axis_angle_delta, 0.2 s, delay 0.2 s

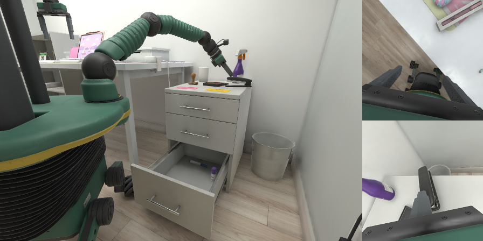R 405 -828 675, 7 -69 -72, -95 18 -27, 0. L 438 103 870, 0 0 -100, 0 -100 0, 110. Base. Camera -564 -406 747, 93 -11 -34, -12 -99 0

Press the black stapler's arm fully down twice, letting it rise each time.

right position: 0.0 -0.2 1.2; rotation: 0.97 0.22 -0.01 1.6
left position: 0.1 -0.2 0.0; rotation: 0.85 0.50 0.15 0.2
base: 0.0 0.0 0.0
